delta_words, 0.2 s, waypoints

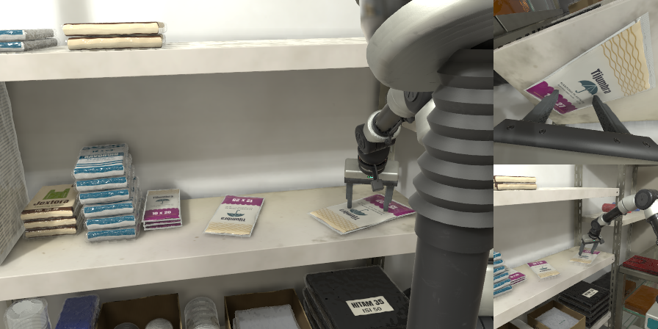R 325 480 1078, 14 85 51, -97 0 25, 85. Camera 1602, -1 31 95, 100 2 0

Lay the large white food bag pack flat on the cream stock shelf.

R left 21 down 2 away 5 ccw 8 open 1
